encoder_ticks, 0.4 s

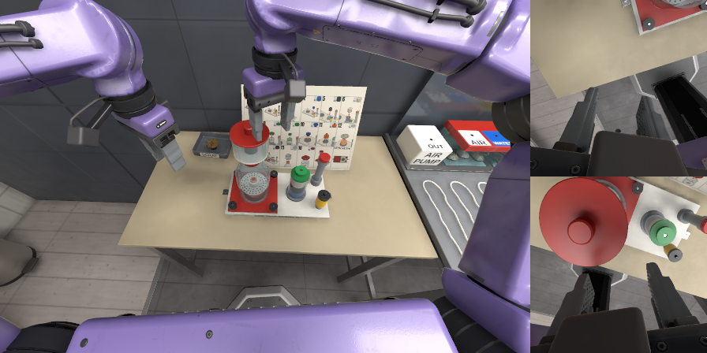R joints 133 21 76 89 -13 -115 77, 449 -34 1112, 0 1 -100, 42 -91 -1, 60. L joints 155 46 51 114 -13 -106 51, 399 184 1083, -1 -1 -100, -57 -82 1, 44. Torso joints 678. Base. Head -3 54. Camera 124 -3 1384, 59 -3 -81, -5 -100 0
3558,2288,2911,3056,1905,741,2924,60,3814,2569,2632,3349,1902,839,2631,44,678,0,0,2048,2015,2663

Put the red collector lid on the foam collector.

3641,2517,2897,3308,1935,716,2965,60,3813,2569,2632,3349,1901,839,2631,44,678,0,0,2048,2015,2662
